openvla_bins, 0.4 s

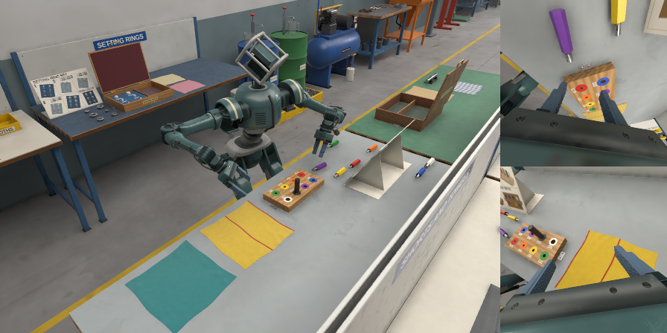R -20 79 1449, 75 60 27, -14 55 -82, 110. L 357 -69 1821, -29 94 20, 30 28 -91, 61. Base. Camera 1889, -3 -84 -54

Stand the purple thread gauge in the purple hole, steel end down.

128 128 128 128 128 128 255 143 128 150 137 81 140 141 128 128 128
